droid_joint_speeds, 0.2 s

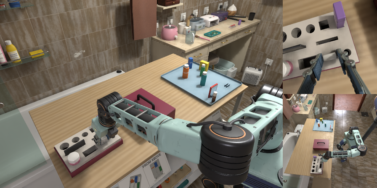R joints -80 74 -78 99 -104 -53 1, 568 243 68, 38 -11 -92, -29 -96 0, 40. Torso joints 384. Base. Camera 126 610 706, 44 -67 -60, -85 -53 -3

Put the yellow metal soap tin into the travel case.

[0.00, -0.01, -0.01, 0.00, -0.02, -0.01, 0.01, 0.65, 0.000, 0.000, 0.000, 0.00]
